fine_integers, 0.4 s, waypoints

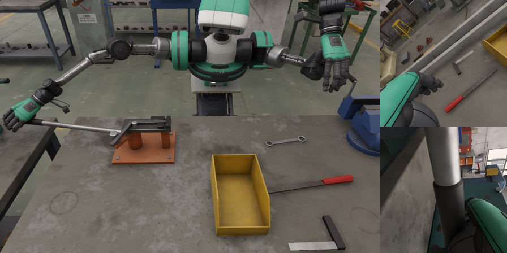R 471 -889 56, 4 -73 -68, 97 -12 20, 21, tips 17 28 124, 21 64 125, 4 65 125, -12 65 122, -27 67 109. L 567 266 326, 1 0 -100, -100 0 -1, 96, tips 15 12 123, 21 -106 124, 4 -106 125, -13 -107 122, -28 -104 102. Camera 1270 -168 707, -77 1 -64, 1 100 0
47120,-88883,5593,18671,15100,-6096,2106,1720,2843,12419,2135,6408,12510,417,6491,12533,-1243,6488,12172,-2726,6685,10923,56694,26561,32628,-22247,22160,-110,9600,1508,1199,12309,2107,-10565,12424,399,-10619,12530,-1252,-10690,12154,-2812,-10440,10220

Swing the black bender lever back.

48330,-88572,5630,18892,15069,-6389,650,1489,5002,11880,2139,6427,12515,419,6510,12540,-1240,6495,12169,-2702,6704,10921,56704,26570,32604,-22259,22160,-108,9600,1508,1199,12309,2107,-10565,12424,399,-10619,12530,-1251,-10690,12154,-2812,-10440,10220
